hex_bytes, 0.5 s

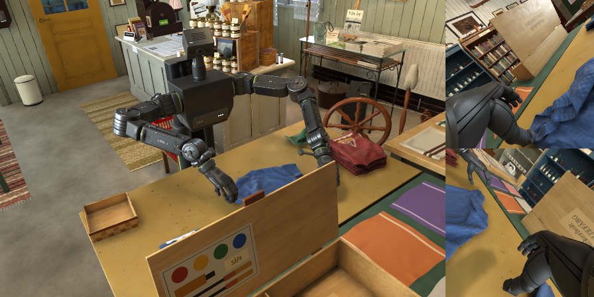R -44 757 933, 8 100 -6, 82 -9 -57, 56, tips 13 5 105, 17 74 105, 3 74 105, -11 73 102, -23 74 92. L 338 821 1034, 4 91 -42, -8 42 90, 53, tips 13 -6 104, 18 -72 106, 3 -72 105, -10 -73 102, -23 -73 92. Base. Camera 888, -4 52 86, 100 8 0

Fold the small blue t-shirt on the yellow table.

A036E788583C8107805948068058028037EB7FA7FA7E78008008008007F48127F49C1A7461D77C8057FE57C800800800800800800800800800800800800800800800800800800
